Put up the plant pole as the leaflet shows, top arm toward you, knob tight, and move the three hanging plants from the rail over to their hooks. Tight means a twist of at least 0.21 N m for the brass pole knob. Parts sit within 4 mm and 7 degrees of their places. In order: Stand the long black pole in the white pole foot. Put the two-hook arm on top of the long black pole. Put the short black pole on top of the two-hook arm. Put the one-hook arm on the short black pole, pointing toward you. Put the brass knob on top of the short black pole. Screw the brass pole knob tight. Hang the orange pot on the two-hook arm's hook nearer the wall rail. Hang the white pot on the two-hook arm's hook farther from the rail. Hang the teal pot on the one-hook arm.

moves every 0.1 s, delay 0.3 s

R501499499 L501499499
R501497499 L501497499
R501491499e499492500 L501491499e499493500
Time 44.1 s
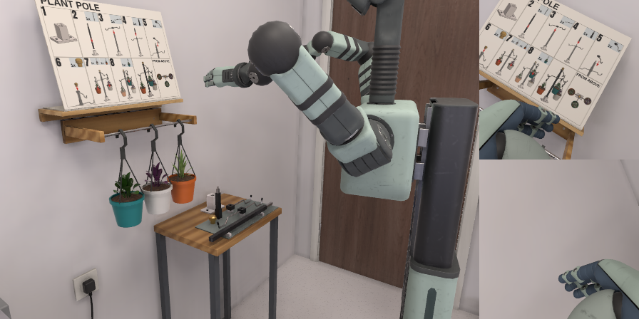C515 R519505594402517514518531593081t513490603i518589604m503589605r489590602e618493579 L488511517497519598600501503080t513510603i518411604m503411605r489410602e515495404

R501484499e499483500 L501484499e499484501
R501476499e499477500 L501477499e499478501
R501472498e499476499 L502473499e501476500
R501472498e499477499 L502472499e501477500
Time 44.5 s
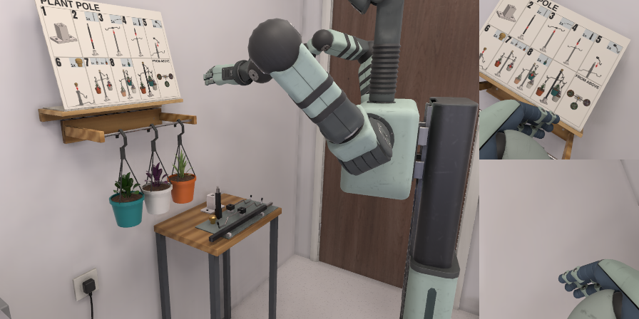C515 R519502594402517514518531593081t513490603i518589604m503589605r489590602e619490579 L487507517497520598600501503080t513510603i518411604m503411605r489410602e515492404

R501476499e499478500 L501476499e500479500
R501479499e499479500 L500480499e499480500
R501479499e499479500 L500480499e499480500
R501479499e499479500 L501479499e499480500
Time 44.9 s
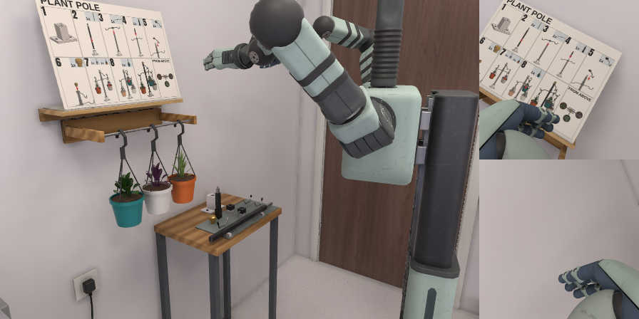C515 R519491594402517514518531593081t513490603i518589604m503589605r489590602e618480578 L488496517497519598600501503080t513510603i518411604m503411605r489410602e516482404

R501479499e499479501 L502478499e499480500
R502480499e499479501 L502479499e499479500
R502483499e499480502 L501483499e498480501
R501490499e498486502 L501490499e497487501
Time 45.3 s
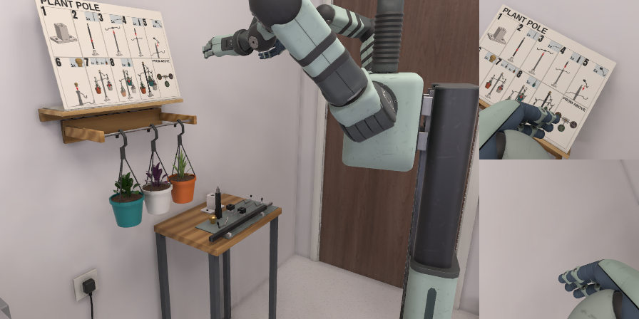C515 R519482594402517514518531593081t513490603i518589604m503589605r489590602e619472578 L487488517497520598600501503080t513510603i518411604m503411605r489410602e516474404

Le498495500
hold
hold
hold
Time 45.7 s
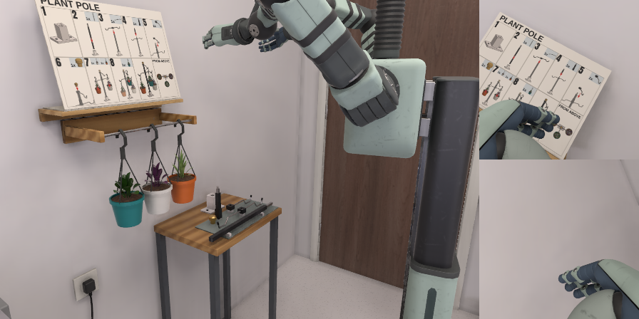C515 R519478594402517514518531593081t513490603i518589604m503589605r489590602e618466579 L488484517497520598600501503080t513510603i518411604m503411605r489410602e515468404

hold
B504502498
B514506491
L499500499 B527511483
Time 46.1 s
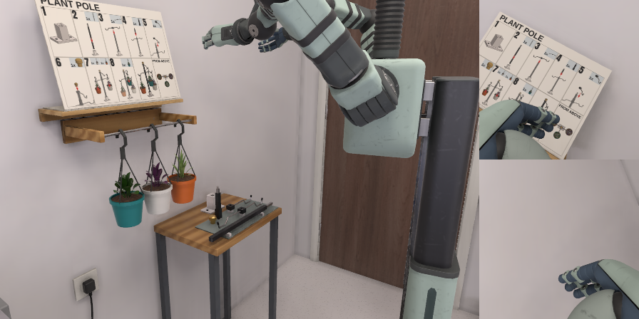C515 R519478594402517514518531593081t513490603i518589604m503589605r489590602e618466579 L488484517497520598600501503080t513510603i518411604m503411605r489410602e515468404

B538516476
B544519473
B545519472
B540516475
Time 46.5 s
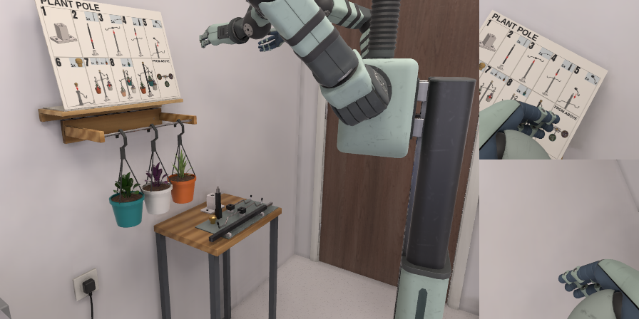C515 R516477597403516518522531593081t513490603i518589604m503589605r489590602e612466579 L481483522501520598600502499080t513510603i518411604m503411605r489410602e502468408

B530512481
B516507490
hold
hold
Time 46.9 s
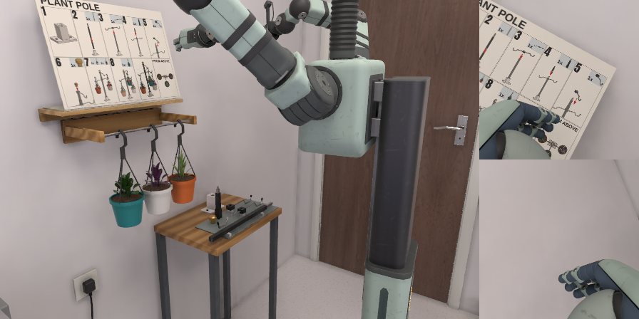C515 R503479605405517525529530591081t513490603i518589604m503589605r489590602e603466578 L463484532508520598600500492080t513510603i518411604m503411605r489410602e480468416

hold
hold
hold
hold
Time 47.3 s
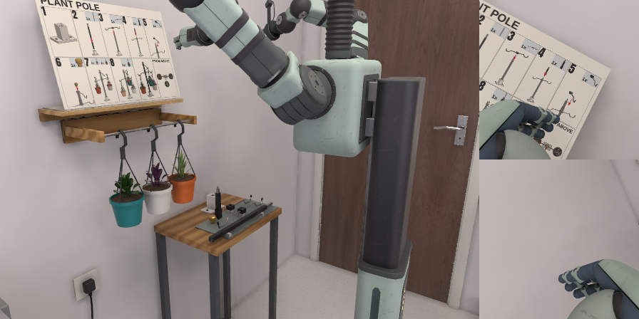C515 R507477604405516525529531591081t513490603i518589604m503589605r489590602e602466578 L466483532508519598600502491080t513510603i518411604m503411605r489410602e479468417

hold
hold
hold
hold
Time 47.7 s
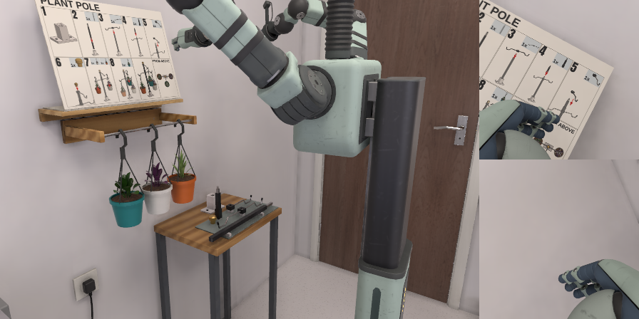C515 R504478605405517525529531591081t513490603i518589604m503589605r489590602e602466578 L463484533508520598600501491080t513510603i518411604m503411605r489410602e479468417

hold
Rr500498500
Ri501500500m501500500r500479500
Ri502500500r501453487
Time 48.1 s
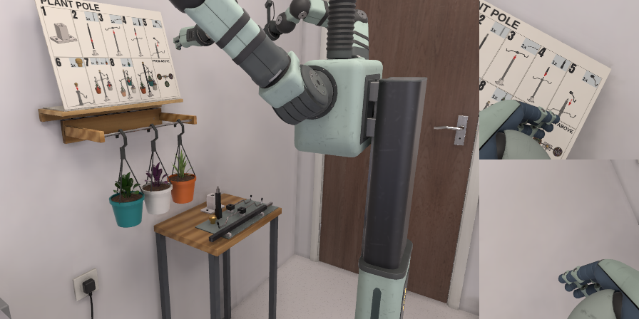C515 R505478605405517525529531591081t513490603i518589604m503589605r489590602e602466578 L465483532508520598600501491080t513510603i518411604m503411605r489410602e479468417

Rm502500500r502449465
Rr502465454
Rr501489467
Rr501498485
